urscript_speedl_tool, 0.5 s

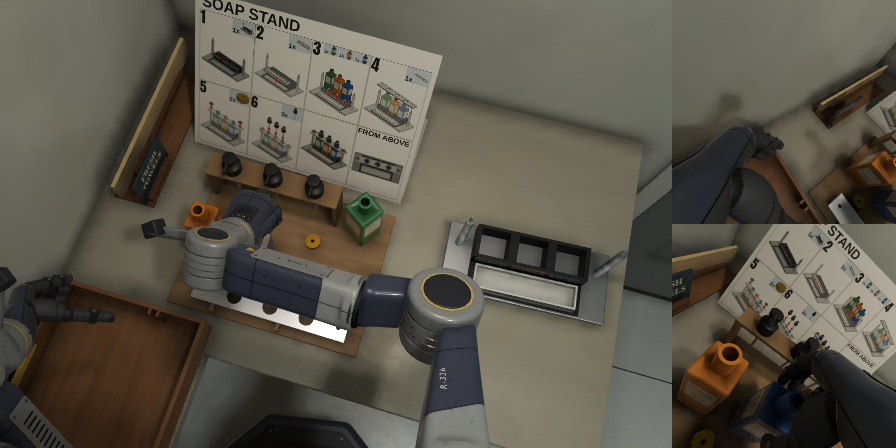R -152 960 348, 0 100 0, 28 0 96, 57, tips 15 11 125, 24 83 125, 6 83 125, -10 40 66, -21 39 60. L -377 875 212, 60 75 30, 75 -39 -53, 96, tips 15 12 123, 21 -106 124, 4 -106 125, -13 -107 122, -28 -104 102. Base. Camera 1072, -1 94 35, 100 1 0

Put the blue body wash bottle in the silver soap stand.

speedl(in_tool([0.001, 0.000, 0.003, 0.00, 0.00, 0.00]), a=5) # right
rq_move(176) # right
set_thumb([0.002, 0.025, -0.004]) # right
set_index([-0.002, -0.018, -0.002]) # right
set_middle([0.000, -0.016, -0.002]) # right
set_ring([0.000, 0.000, -0.003]) # right
set_little([0.000, 0.000, -0.002]) # right
speedl(in_tool([0.000, 0.000, 0.000, 0.00, 0.00, 0.00]), a=5) # left
rq_move(0) # left
set_thumb([0.000, 0.000, 0.000]) # left
set_index([0.000, 0.000, 0.000]) # left
set_middle([0.000, 0.000, 0.000]) # left
set_ring([0.000, 0.000, 0.000]) # left
set_little([0.000, 0.000, 0.000]) # left
set_base([0.000, 0.000, 0.000])
